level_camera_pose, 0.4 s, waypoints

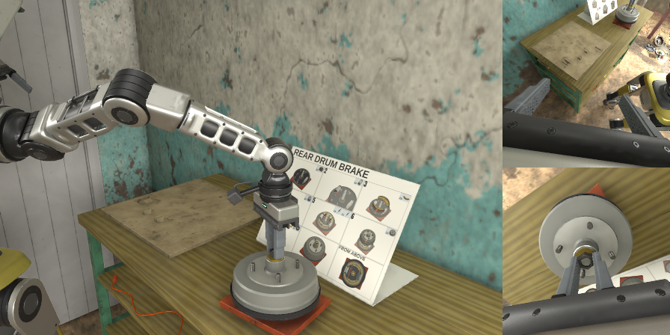R 41 488 853, 0 100 0, -43 0 90, 21. L -728 242 1389, 74 64 -20, -33 9 -94, 110. Base. Camera 631, -1 34 94, 100 2 0
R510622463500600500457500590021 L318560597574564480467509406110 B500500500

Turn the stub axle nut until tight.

R510622463500600500461500592035
